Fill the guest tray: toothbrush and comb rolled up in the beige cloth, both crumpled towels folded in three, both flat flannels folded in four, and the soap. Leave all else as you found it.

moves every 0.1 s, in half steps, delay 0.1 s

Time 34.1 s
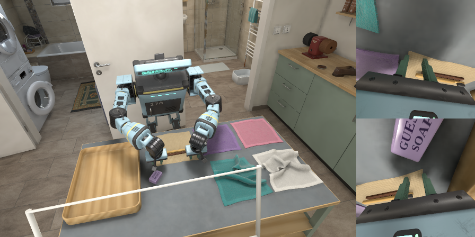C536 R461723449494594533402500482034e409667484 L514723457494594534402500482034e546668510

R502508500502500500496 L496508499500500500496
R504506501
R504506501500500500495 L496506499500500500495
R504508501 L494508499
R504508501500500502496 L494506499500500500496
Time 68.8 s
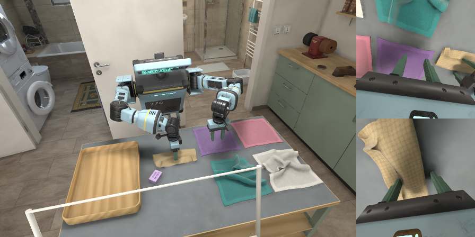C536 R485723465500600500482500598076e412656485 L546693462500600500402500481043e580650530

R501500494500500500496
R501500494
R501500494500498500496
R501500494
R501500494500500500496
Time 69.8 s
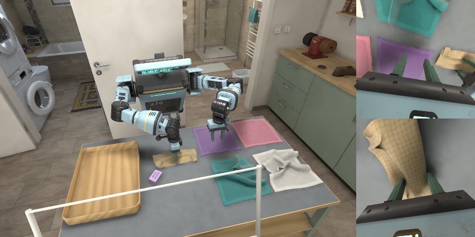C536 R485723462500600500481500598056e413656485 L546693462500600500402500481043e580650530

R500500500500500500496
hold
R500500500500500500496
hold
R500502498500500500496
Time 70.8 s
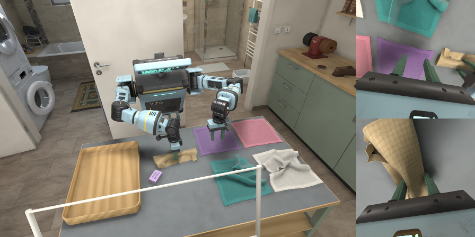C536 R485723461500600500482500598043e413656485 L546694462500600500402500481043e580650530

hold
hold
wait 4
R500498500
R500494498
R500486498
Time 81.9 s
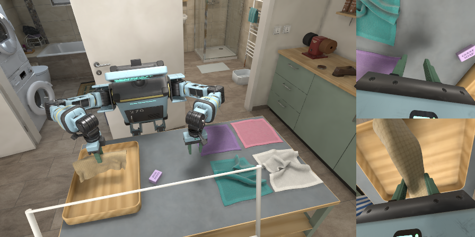C536 R396684426500600500483500599043e335642473 L513694439500600500402500482043e548650507

B502496500
B501497500
hold
hold
hold
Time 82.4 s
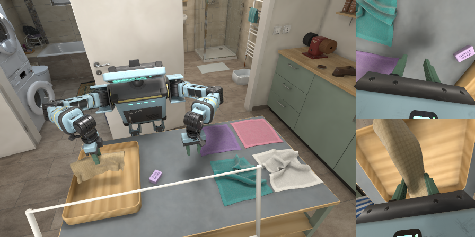C536 R394684425500600500483500599043e333642472 L511694438500600500402500482043e546650505

R502510500
R502522500
R500534498
R502542498
R503548496
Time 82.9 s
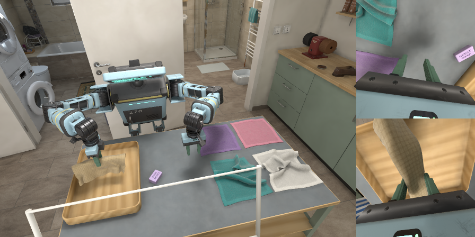C536 R394690425500600500484501599043e333644471 L512694438500600500402500482043e546650505

R503546494
R503540493
R504534489
R503530482
R504528476
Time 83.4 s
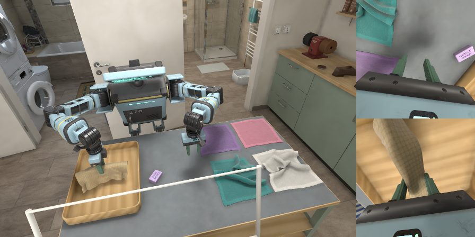C536 R395701422500600500484500599043e333649469 L512694438500600500402500482043e546650505

R508524471
R506522469
R506518469
R506518471
R506516471496500499500
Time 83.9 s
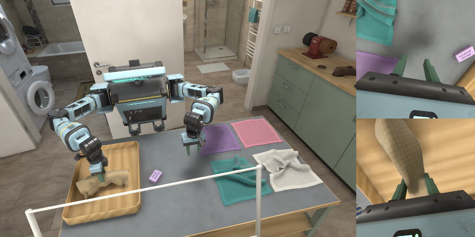C536 R397707414500600500484500599043e338653466 L512694438500600500402500482043e546650505

R506514471e520500494
R506512471496500499500
R506510471496498499500
R504514470496500501500
R506512471496500499500
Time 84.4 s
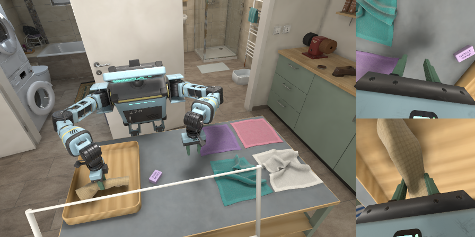C536 R398711406501600497483503599043e344654464 L512694438500600500402500482043e546650505

R506510471496500499500
R506510471494500499500
R503510472494500499500
R503510472494500499500
R505510472494500499500
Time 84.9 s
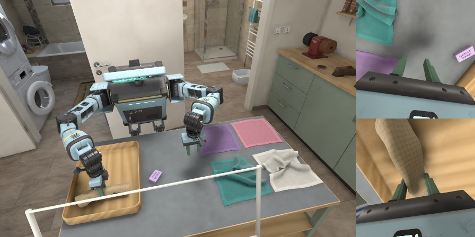C536 R399714399501600493483507598043e349657462 L512694438500600500402500482043e546650505

R505510474494500499500
R504508476494500499500
R504506478494500499500
R503506482494500499500
R502504488
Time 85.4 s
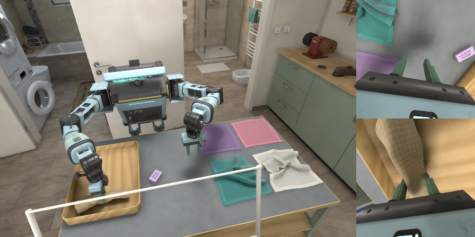C536 R400717392503599488484513598043e354659461 L512694438500600500402500482043e546650505

hold
R500500498
hold
hold
R500502498
R501504492
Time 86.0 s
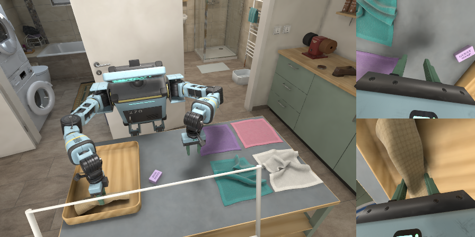C536 R401717391503599487484514598043e355660461 L512694438500600500402500482043e546650505

R503504486
R503506484502500502500
R503506482
R503506482
R502506488
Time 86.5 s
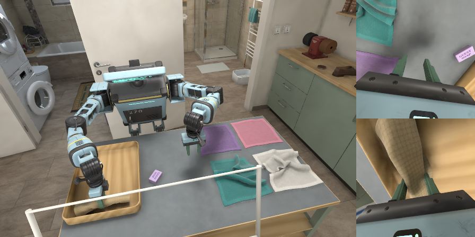C536 R401719387502599488484513598043e361661460 L512694438500600500402500482043e546650505

R501506492
R501502494500500500500
hold
hold
hold
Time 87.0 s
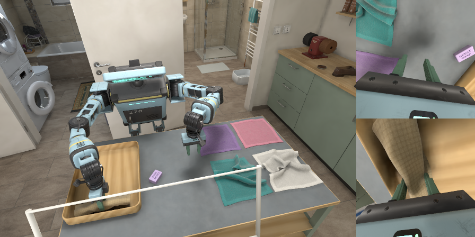C536 R402720385502599488484512598043e364663460 L512694438500600500402500482043e546650505

hold
R500502498
R500504498
R500506498
R501506496
R501506496
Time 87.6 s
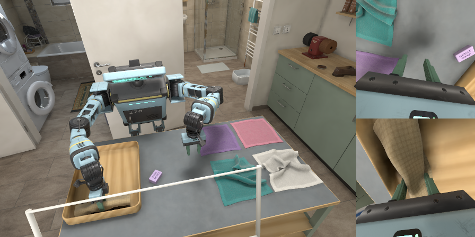C536 R402720385502599488484513598043e365663460 L512694438500600500402500482043e546650505

R500506498
R500506498
R500500500
hold
hold
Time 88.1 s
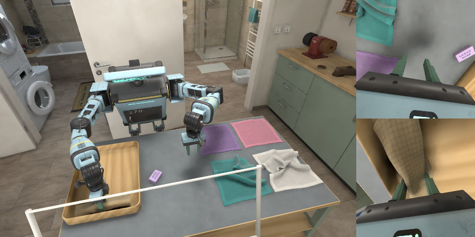C536 R402721384502599488484513598043e366664460 L512694438500600500402500482043e546650506

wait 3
R500500502500500500490
R500500502500500500506
hold
R498500500502500498510
R500500502
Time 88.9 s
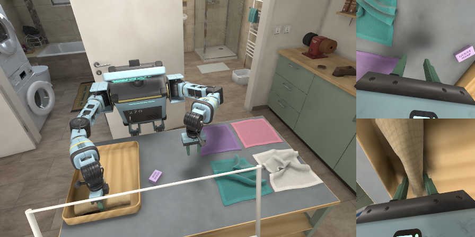C536 R402721384502599488484513598039e365664460 L512694438500600500402500482043e546650505

R500500502500500500509
R500500502
hold
hold
hold
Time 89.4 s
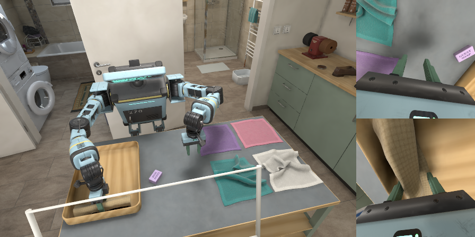C536 R402721385502599488484512598058e365664460 L512694438500600500402500482043e546650505

R500496500
R500490502
R500484502
R500480502500500500503
R500474502
